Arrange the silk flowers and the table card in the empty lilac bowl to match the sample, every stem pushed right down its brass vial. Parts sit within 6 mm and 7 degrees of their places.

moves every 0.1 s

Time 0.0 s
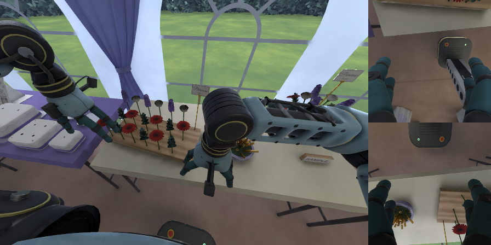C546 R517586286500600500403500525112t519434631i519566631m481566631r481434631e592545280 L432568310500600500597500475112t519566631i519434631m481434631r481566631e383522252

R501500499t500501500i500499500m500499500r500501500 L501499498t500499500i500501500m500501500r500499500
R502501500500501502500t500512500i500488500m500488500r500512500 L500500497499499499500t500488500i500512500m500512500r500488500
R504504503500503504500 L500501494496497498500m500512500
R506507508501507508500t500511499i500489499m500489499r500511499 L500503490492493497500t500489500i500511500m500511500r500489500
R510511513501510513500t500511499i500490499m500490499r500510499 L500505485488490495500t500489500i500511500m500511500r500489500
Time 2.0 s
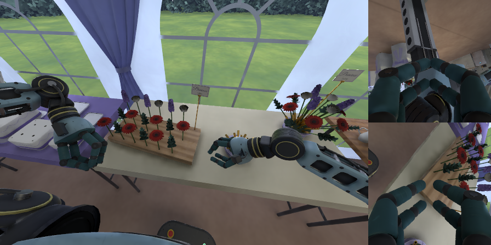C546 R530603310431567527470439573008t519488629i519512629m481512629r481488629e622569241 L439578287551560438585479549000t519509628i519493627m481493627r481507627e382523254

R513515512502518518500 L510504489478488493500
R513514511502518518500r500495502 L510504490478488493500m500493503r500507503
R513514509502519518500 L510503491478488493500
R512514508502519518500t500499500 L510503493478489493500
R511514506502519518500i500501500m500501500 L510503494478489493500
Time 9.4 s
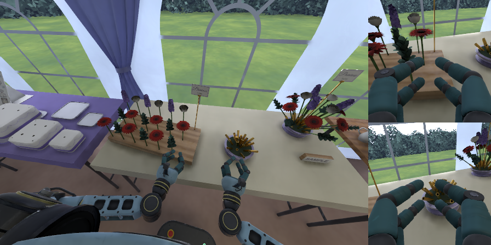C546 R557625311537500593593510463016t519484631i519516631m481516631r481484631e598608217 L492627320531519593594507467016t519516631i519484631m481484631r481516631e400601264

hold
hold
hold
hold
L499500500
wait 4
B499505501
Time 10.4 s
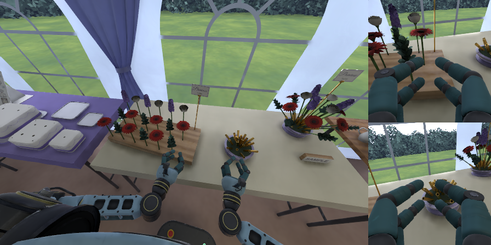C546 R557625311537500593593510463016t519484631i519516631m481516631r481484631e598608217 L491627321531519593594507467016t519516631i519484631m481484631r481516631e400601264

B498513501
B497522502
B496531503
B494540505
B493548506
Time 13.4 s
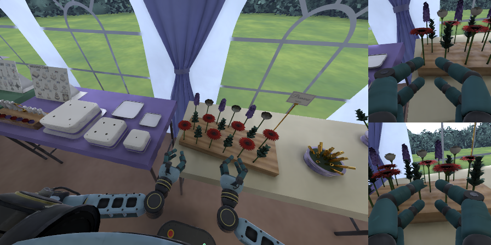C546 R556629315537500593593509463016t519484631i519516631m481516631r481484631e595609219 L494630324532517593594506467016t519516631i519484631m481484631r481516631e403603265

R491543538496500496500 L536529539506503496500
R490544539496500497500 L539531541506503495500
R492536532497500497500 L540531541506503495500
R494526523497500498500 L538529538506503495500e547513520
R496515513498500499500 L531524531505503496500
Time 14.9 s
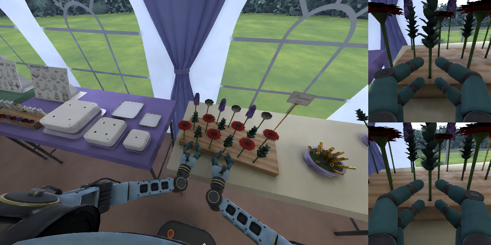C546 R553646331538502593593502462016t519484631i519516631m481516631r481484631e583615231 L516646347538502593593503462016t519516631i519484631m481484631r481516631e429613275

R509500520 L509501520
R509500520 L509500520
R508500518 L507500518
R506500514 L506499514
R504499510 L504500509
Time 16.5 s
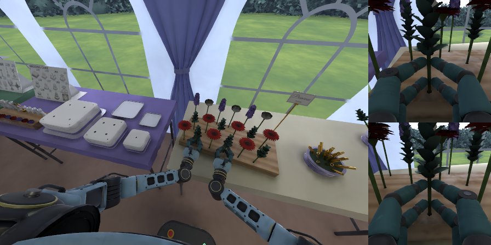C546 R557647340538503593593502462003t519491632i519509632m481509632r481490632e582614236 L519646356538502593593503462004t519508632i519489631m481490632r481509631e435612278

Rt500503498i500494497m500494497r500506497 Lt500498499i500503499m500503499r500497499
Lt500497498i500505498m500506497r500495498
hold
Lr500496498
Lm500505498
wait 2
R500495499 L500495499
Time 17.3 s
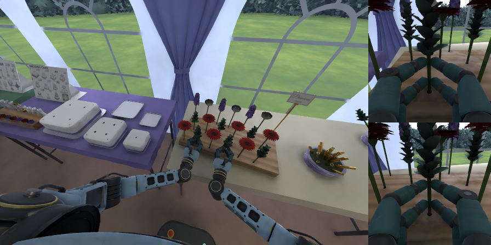C546 R557647340538503593593502462002t519490631i519509631m481509631r481490632e582614236 L519646356538502593593503462003t519508631i519489631m481490631r481509631e435612278

R500490499 L500490499
R500482499 L500483499
R500476499 L501476499e492497503
R500472499 L501472499e491496504
R501471499 L500471500
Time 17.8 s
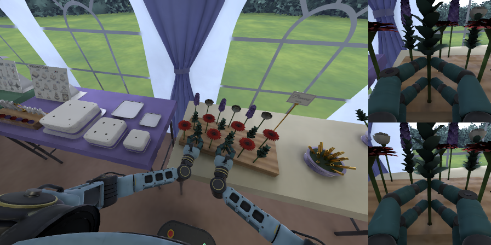C546 R558639340538503593593502462002t519490631i519509631m481509631r481490631e584613235 L520639356538503593593503462003t519508631i519489631m481490631r481509631e432611279

R501473499e511495500 L500472500
R500475498501499501500 L500475498
R498477490500497502500 L498479491499500498500
R495480479500496505500 L494484481497500497500
R492483463500494507500 L489488467497501495500
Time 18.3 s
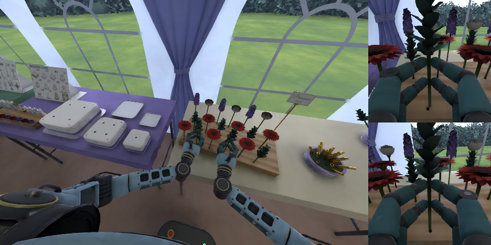C546 R557630336535505594594505465002t519490631i519509631m481509631r481490631e589611232 L519631353538504593593500462003t519508631i519489631m481490631r481509631e428611278

R489485449500494508500 L484492455496501495500
R487487439500494508500e524490462 L481494446496501494500e471499478
R487488432499494508500e524487460 L479495441496501494500e470497476
R488490429499494509500e525483460 L479496438496501494500e470496475
R490490428499494509500 L479497437496501494500e472495474
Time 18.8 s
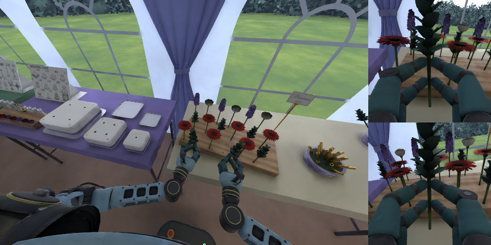C546 R552625312525510596595516474002t519490631i519509631m481509631r481490631e599607218 L511629331540507591592491461003t519508631i519489631m481490631r481509631e417610270

R491490428500494510500 L478497436496501494500e473494473
R492491432500494509500 L478497437496501494500e474492474
R493492444500495508500 L478497438497501494500e476491475
R495494459500496505500 L479496442497501494500
R497497476 L483497452497500495500
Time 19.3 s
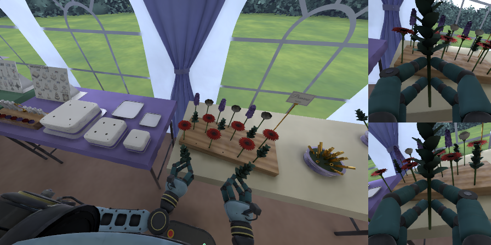C545 R549622290517513598595526481002t519490631i519509631m481509631r481490631e607598206 L503627308542509590590482460003t519508631i519489631m481490631r481509631e406607260

L488498465498500496500
L493499479
hold
hold
hold
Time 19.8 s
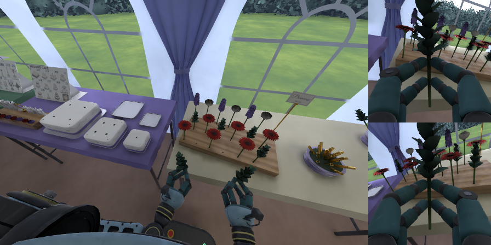C546 R549622288516512598595526481002t519490631i519509631m481509631r481490631e607597204 L501627301542509590589479460003t519508631i519489631m481490631r481509631e403605256

hold
hold
B501496500
B503490500
R501500499500500501500 B505483501
B508476501
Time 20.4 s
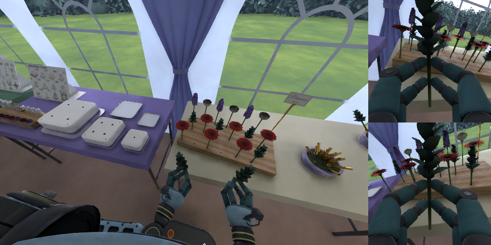C546 R549622288516512598595526481002t519490631i519509631m481509631r481490631e607597204 L501627301542508590589479460003t519508631i519489631m481490631r481509631e403605256

B510469501
R502500500 B512463501
B513457501
B515452501
B517447501
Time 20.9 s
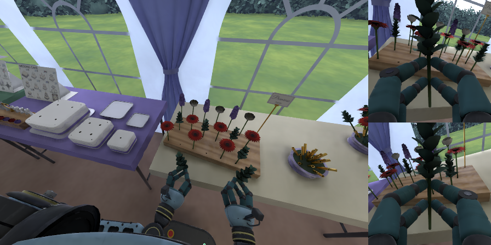C545 R549622288516513598594527481002t519490631i519509631m481509631r481490631e605597204 L501627301542508590589479460003t519508631i519489631m481490631r481509631e401605256

B518443502
B519439502
Lt500498499i500505497 B520435502
B521433502
B522431502
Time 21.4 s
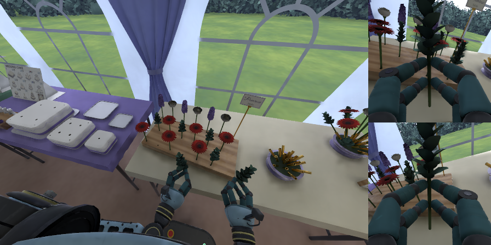C545 R549622288516513598594527481002t519490631i519509631m481509631r481490631e604597204 L501627301542508590589479460003t519508631i519490630m481490631r481509631e399605256

B522430502
B522430502
B522431502
B522431502
B521433502
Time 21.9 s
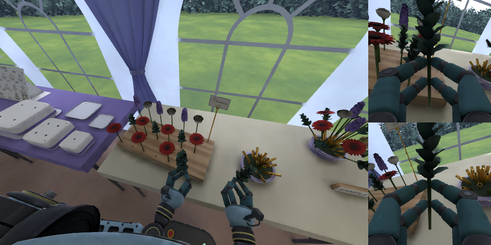C546 R549622288516513598594527481002t519490631i519509631m481509631r481490631e607597204 L501627301542508590589479460003t519508631i519490630m481490631r481509631e403605256

B520436502
B519439502
B518443502
B517447502
B515452501
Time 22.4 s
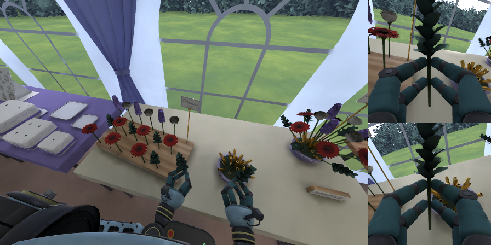C546 R549622288516513598594527481002t519490631i519509631m481509631r481490631e604597204 L500627301542509590589479460003t519508631i519490630m481490631r481509631e400605256

B513458501
B511464501
Li500504499 B510470501
B508476501
B505483500
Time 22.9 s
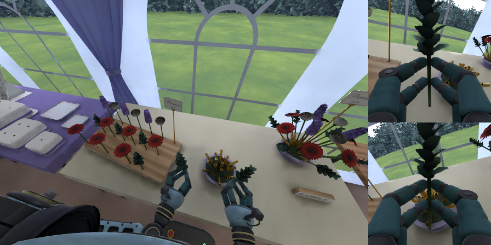C546 R548622288516513598594527481002t519490631i519509631m481509631r481490631e606597204 L500627301542509590589479460003t519508631i519489631m481490631r481509631e401605256

B503491500
hold
hold
hold
hold
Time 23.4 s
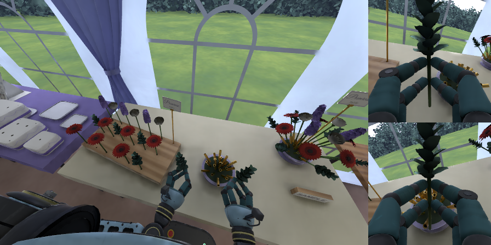C546 R549622288516513598595527481002t519490631i519509631m481509631r481490631e608597204 L501627301542508590589479460003t519508631i519489631m481490631r481509631e404605256

hold
hold
hold
hold
R507498504501500502500 L501499507498501498500
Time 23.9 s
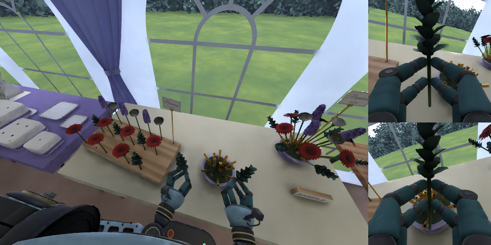C546 R549622288516513598594527481002t519490631i519509631m481509631r481490631e608597204 L501627301542509590589479460003t519508631i519489631m481490631r481509631e403605256

R517496510502500505500 L503498516496501495500
R532494520503499509500 L507496531493502491500
R545493529503499514500 L509494545490503487500
R553495537501499517500 L511495554487504485500
R555497542498499520500 L511496557486505484500
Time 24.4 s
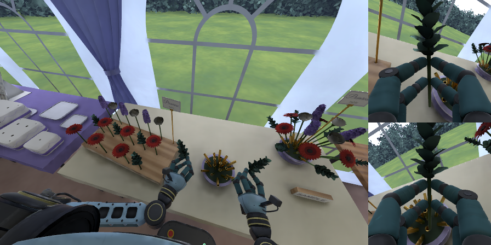C546 R561621296513512598590539483002t519490631i519509631m481509631r481490631e616588207 L503626313546512588585464461003t519508631i519489631m481490631r481509631e403604262

R553501546495498521500 L512498557485505483500
R550506548493498522500 L512501555485504483500e506495527
R544513549491498522500 L514506553486504482500e510498526
R538519549490498522500 L515510550486504482500
R530523545490499519500 L516513544487504483500
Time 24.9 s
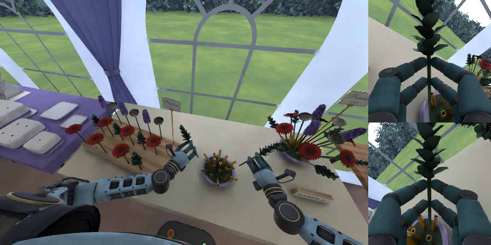C546 R581625317504525597574564480002t519490631i519509631m481509631r481490631e622577211 L510628337556517581569436466003t519508631i519489631m481490631r481509631e406603272

R523524538492499516500 L515514538488504485500
R515520528494499512500 L512513528491503489500
R509515518496499508500 L509510519494502492500
R504509509 L504506510
R501504504499500502500 L502503504
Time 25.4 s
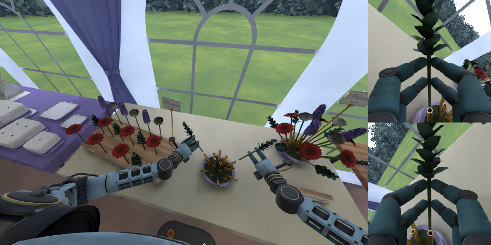C546 R586632327499532595565572477002t519490631i519509631m481509631r481490631e621580215 L514632346560517578559425471003t519508631i519489631m481490631r481509631e412605275

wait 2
R500500499
hold
R499500499
R497502498 L501501497
R495503498 L502503496
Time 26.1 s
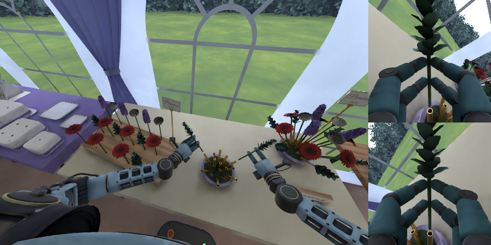C546 R586633327499532595564573476002t519490631i519509631m481509631r481490631e620581215 L515633346560517578559425471003t519508631i519489631m481490631r481509631e412606275

R494504497 L503504495
R494504497 L504504494
R493504497 L504504494
R493504498 L504504495
R493504498 L503504495
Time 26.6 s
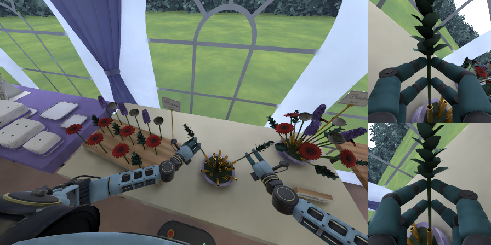C546 R584635326499532595564573476002t519490631i519509631m481509631r481490631e619583215 L516634344560517578559425471003t519508631i519489631m481490631r481509631e414607274

R493505498 L504505495
R491506497 L505506493
R489508496 L507507492
R487509495 L508509490m500506497r500495497
R486510495 L509510489
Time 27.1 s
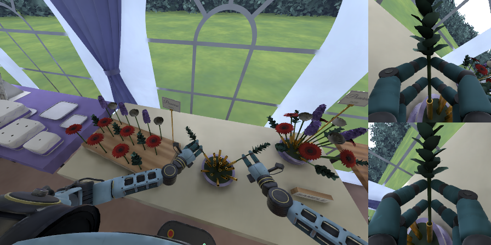C546 R580638325499532595565573476002t519490631i519509631m481509631r481490631e618586215 L519637341560517578559425471003t519508631i519489631m481491631r481509631e416609273

R486510495 L509511489
R486510496 L509510490
R488509496 L508509490
R489508496 L507508492
R492505497 L504505494
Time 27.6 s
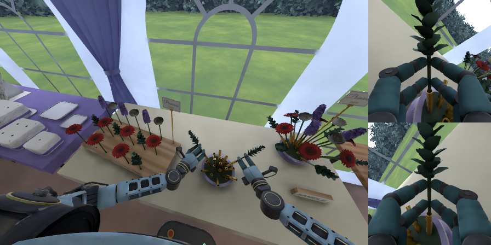C546 R576642324499532595564573476002t519490631i519509631m481509631r481490631e615590216 L523641338560517578559425471003t519508631i519489631m481491631r481509630e419611270

Re499501503
L500501498
hold
hold
hold
R498500498t500502499i500496498m500496498r500505498 L499500497i500503499m500504499r500496499
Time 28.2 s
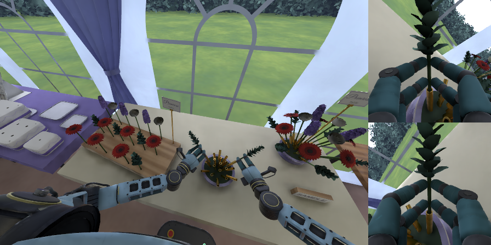C546 R575642324500532595565573476002t519490631i519509631m481509631r481490631e615590216 L523642338560517578559425471003t519508631i519489631m481491630r481509630e420612270

R498500496t500501499i500499499m500499499r500502499 L499500496t500499500i500501500m500501500r500499500
R498499493t500499500i500501500m500501500r500499500 L496499493t500501500i500499500m500499500r500501500
R499497489t500497500i500503500m500503500r500497500 L493498490t500503500i500497500m500497500r500503500
R499493483501500498500t500495500i500505500m500505500r500495500 L488496484501500501500t500505500i500495500m500495500r500505500
R498490476501500495500t500495500i500506500m500506500r500494500 L484494478502499503500t500507500i500495500
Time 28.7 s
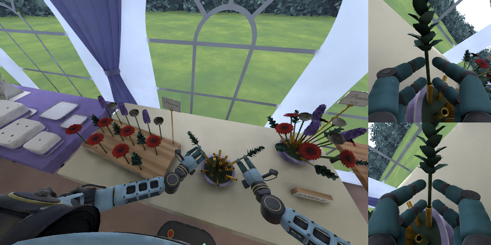C546 R575641320500532595565572476010t519486631i519513631m481513631r481487632e616589215 L520641334560517578559425471011t519512631i519486631m481487631r481513631e418611269

R493486470502500490500 L478492470505499508500t500505500i500498500
R487483465503500485500 L474489463508499513500m500498500r500502500e473490487
R478480463504500481500r500499500 L469487454511499517500e470487485
R470479461505500479500 L466485448513498519500e469485482
R462480459505500478500 L464483443514498520500
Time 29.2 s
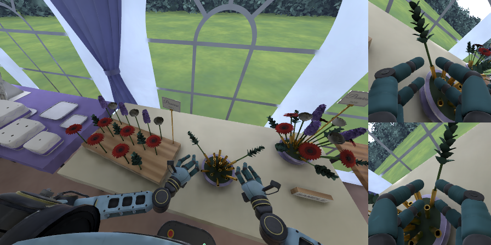C546 R568634306506527596579557479016t519484631i519516631m481516631r481484632e617585210 L509637318555519581573442464016t519516631i519484631m481484631r481515631e407607263

R455481458506500477500 L463482442515498521500
R452485457506500477500 L463483442515498520500
R453487458506500477500 L464484445515498519500
R461490465505500481500 L471487454513499515500
R471493474504500486500 L478490466510499511500
